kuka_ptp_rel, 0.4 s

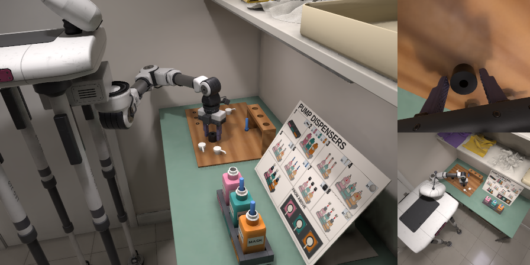R joints -73 91 84 129 85 94 -100, 605 53 32, 0 0 -100, 69 -73 0, 53. Torso joints 585. Base. Camera 406 -1012 703, 11 85 -52, 98 -17 -6

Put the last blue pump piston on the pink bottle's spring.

PTP_REL {A1 4.10, A2 6.92, A3 -1.14, A4 2.35, A5 7.68, A6 0.70, A7 -7.93}
GRIP(27.7)
